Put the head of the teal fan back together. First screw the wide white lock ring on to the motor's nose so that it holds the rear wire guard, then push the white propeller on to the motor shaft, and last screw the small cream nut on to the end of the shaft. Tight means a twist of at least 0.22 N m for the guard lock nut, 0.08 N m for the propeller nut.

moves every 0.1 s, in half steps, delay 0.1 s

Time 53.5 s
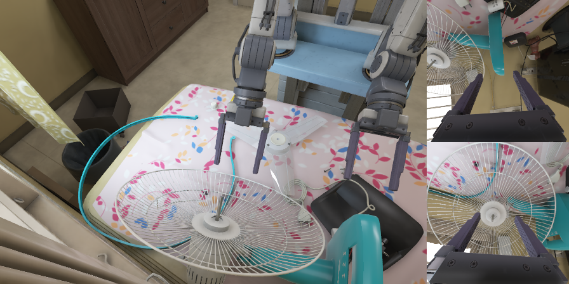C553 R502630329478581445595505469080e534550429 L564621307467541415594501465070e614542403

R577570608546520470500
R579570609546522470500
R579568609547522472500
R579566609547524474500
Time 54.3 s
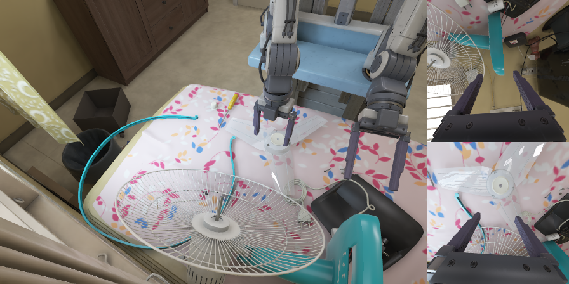C553 R528652364498600495584499445080e539549428 L564621307467541415594501465070e614542403

R517514522
hold
hold
hold
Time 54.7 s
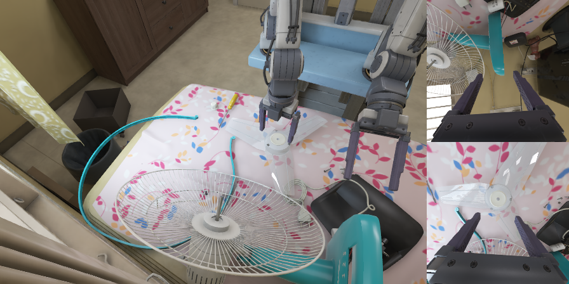C553 R530654367500600500582500443080e539550428 L564621307467541415594501465070e614542403

R500522503
R498544504
R498562504
R498566504
R500558503
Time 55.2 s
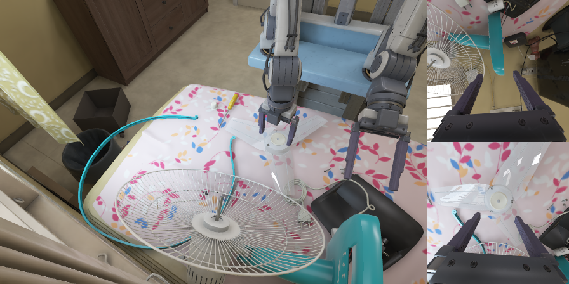C553 R530661367500600500582500443080e538552423 L564621307467541415594501465070e614542403

R500550500
R500542500
R500536500
R500524500
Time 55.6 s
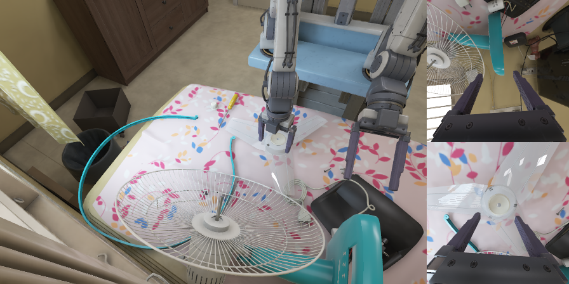C553 R530670367500600500582500443080e538555419 L564621307467541415594501465070e614542403

R500510500500500500460
R500504500500500500460
R500500500500500500460
R500500500500500500490
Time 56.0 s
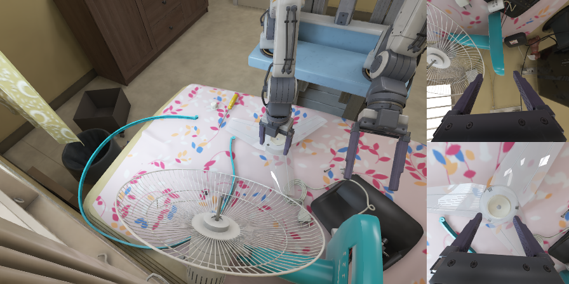C553 R529672367500600500582500443072e537556418 L564621307467541415594501465070e614542403

R500500500500500500490
R500500500500500500490
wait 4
R501496501
R501494501
R504492507
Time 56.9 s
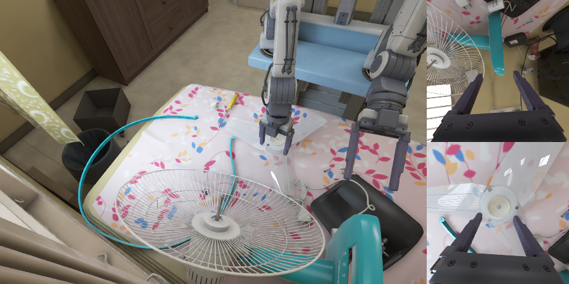C553 R530672368500600500582500443072e538556418 L564621307467541415594501465070e614542403

R506490510
R510486515
R512482513
R510474515
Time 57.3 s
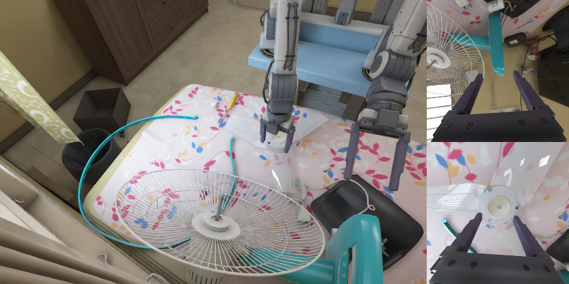C553 R531670369500600500582500443072e539554421 L564621307467541415594501465070e614542403

R509466513
R506460510
R507458507
R503460503
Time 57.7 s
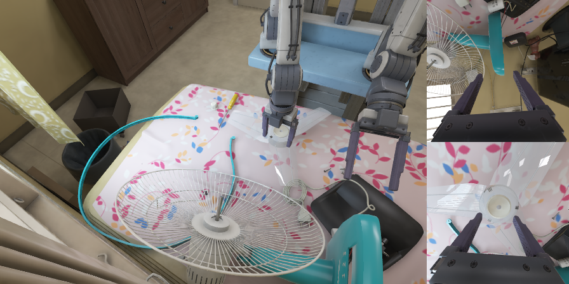C553 R532665371500600500582500443071e540551426 L564621307467541415594501465070e614542403

R501466501
R500478500
hold
hold
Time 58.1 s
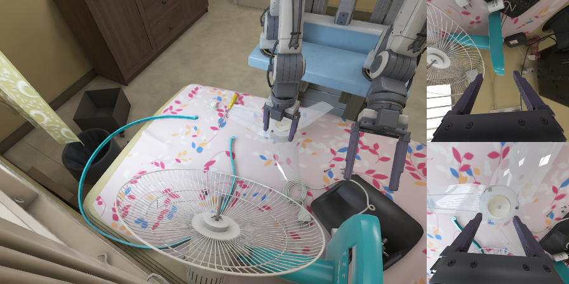C553 R533659372500600500582500443072e540549428 L564621307467541415594501465070e614542403

R500498500
hold
R500494500
R500472500
R499446499
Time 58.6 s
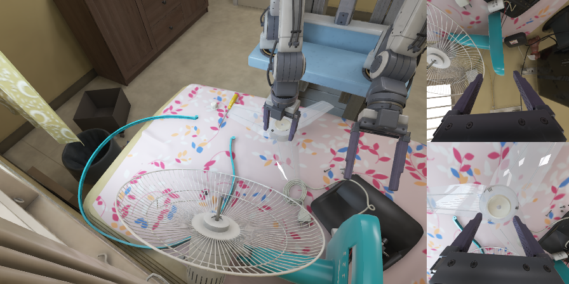C553 R533658372500600500582500443072e540549429 L564621307467541415594501465070e614542403

R493418493497500500500
R486402481493500501500
R468398459484502506500
R451406436475504511500
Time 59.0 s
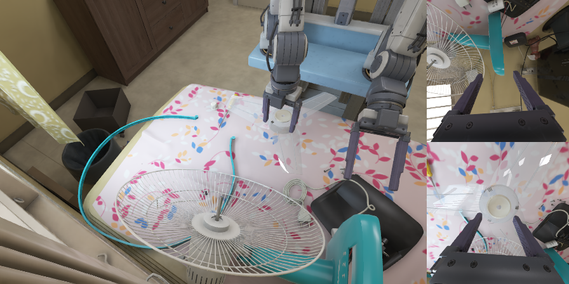C553 R530643368499600496582499443072e540546436 L564621307467541415594501465070e614542403

R434420417467504514500
R423430405459504515500
R418434399455504516500
R418434396454504517500
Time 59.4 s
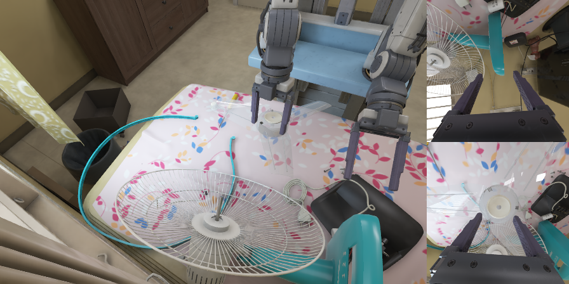C553 R518630353490596474581493442072e539545438 L564621307467541415594501465070e614542403

R418436396452504518500
R418434396454506517500
R419434398454504517500
R422436398455504516500
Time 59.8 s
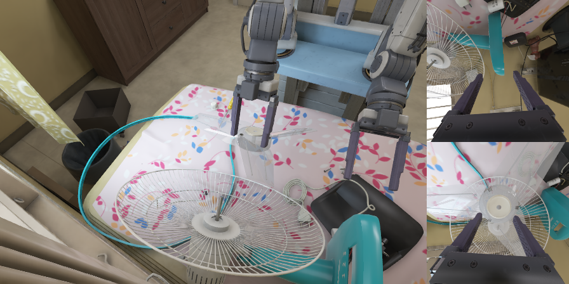C553 R504618335480584450581486443072e536546435 L564621307467541415594501465070e614542403

R428456401461504513500
R435480406468502510500
R452508422480502505500
R467522441
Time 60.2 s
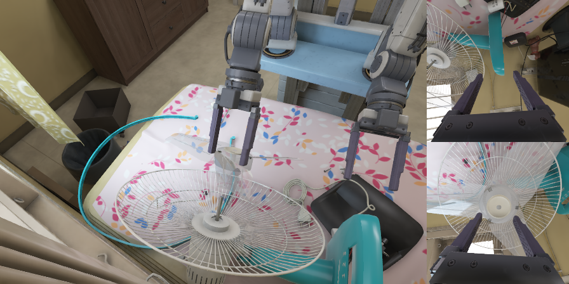C553 R492613319474571435581480445072e532551428 L564621307467541415594501465070e614542403

R485522465496500501500
R494514484
hold
hold
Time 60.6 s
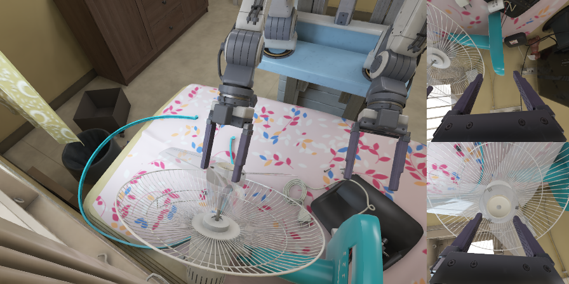C553 R490616315473570434581479445072e530553424 L564621307467541415594501465070e614542403

hold
R496510490
R493520480
R490526474
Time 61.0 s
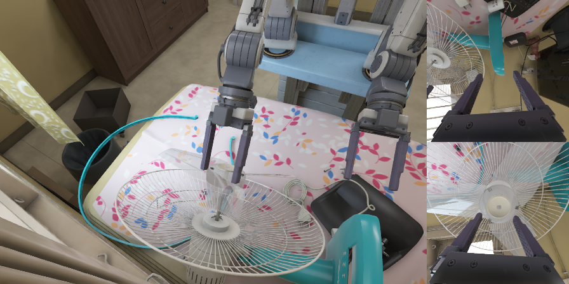C553 R489618313473570434581479445072e530554422 L564621307467541415594501465070e614542403

R492524475
R491520478
R491520478
R491522478
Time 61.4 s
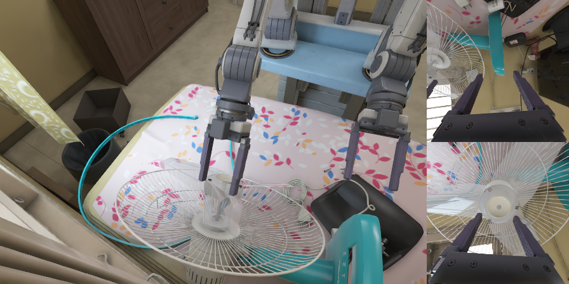C553 R488622309473570434581479445072e528558418 L564621307467541415594501465070e614542403

R490526477
R489528472
R488530471
R489528472
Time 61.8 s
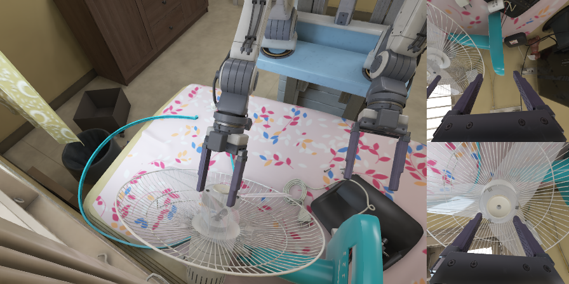C553 R486627305473570434581479445072e526562413 L564621307467541415594501465070e614542403

R491522478499500501500
R493518483
R495514486
R496510490
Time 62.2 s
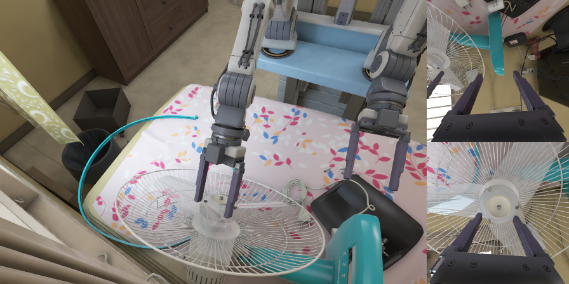C553 R484631301473570434581479445072e525566410 L564621307467541415594501465070e614542403

hold
hold
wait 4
R501500501
R501498504
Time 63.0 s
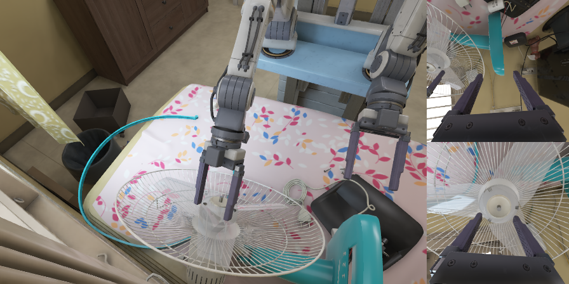C553 R484631301473570434581479445071e525566410 L564621307467541415594501465070e614542403

R501496504
hold
hold
hold
